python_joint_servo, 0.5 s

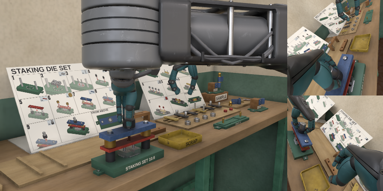R joints 78 23 -72 99 -119 74 -146, 549 43 184, 0 0 -100, 78 62 -1, 28, tips 15 25 124, 21 68 125, 4 68 126, -12 69 122. L joints 103 77 -109 115 87 -46 5, 513 295 126, 0 0 -100, -83 56 0, 28, tips 14 -26 124, 21 -70 125, 4 -69 125, -12 -66 122. Torso joints 329. Base. Camera -165 759 354, 78 -60 -18, -61 -80 0
right.servo_j([1.365, 0.408, -1.262, 1.721, -2.086, 1.284, -2.542])
right.gripper.move(0.028)
right.move_thumb(0.015, 0.025, 0.124)
right.move_index(0.021, 0.068, 0.125)
right.move_middle(0.004, 0.068, 0.126)
right.move_ring(-0.012, 0.069, 0.122)
left.servo_j([1.799, 1.338, -1.910, 2.012, 1.516, -0.799, 0.093])
left.gripper.move(0.028)
left.move_thumb(0.014, -0.026, 0.124)
left.move_index(0.021, -0.070, 0.125)
left.move_middle(0.004, -0.069, 0.125)
left.move_ring(-0.012, -0.066, 0.122)
torso.move(0.329)
base.move(0.000, 0.000, 0.000)

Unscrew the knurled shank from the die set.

right.move_thumb(0.015, 0.025, 0.125)
right.move_middle(0.004, 0.069, 0.126)
left.servo_j([1.758, 1.223, -1.871, 2.167, 0.921, -1.225, 1.336])
left.gripper.move(0.014)
left.move_thumb(0.019, -0.047, 0.118)
left.move_index(0.020, -0.058, 0.122)
left.move_middle(0.004, -0.066, 0.123)
